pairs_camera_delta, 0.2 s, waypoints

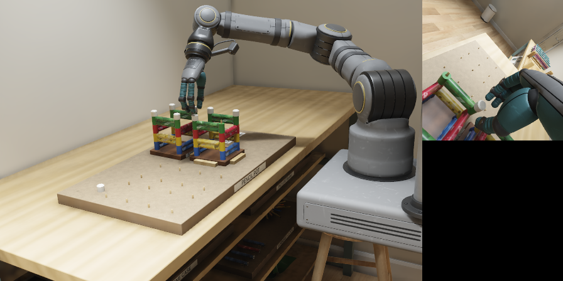R -37 -82 1148, 7 95 29, -46 29 -84, 27, tips 12 20 105, 18 61 106, 3 59 105. Base. Camera 1230, -5 -95 -31

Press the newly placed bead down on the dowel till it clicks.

position x=+1 y=+17 z=-7 rotation rx=+0.9 ry=-0.3 rz=+0.9 grip=-1 thumb thumb_x=+0 thumb_y=+0 thumb_z=+0 index index_x=+0 index_y=-1 index_z=-1 middle middle_x=+0 middle_y=+0 middle_z=+0 | base forward=+0 left=+0 turn_left=+0.0
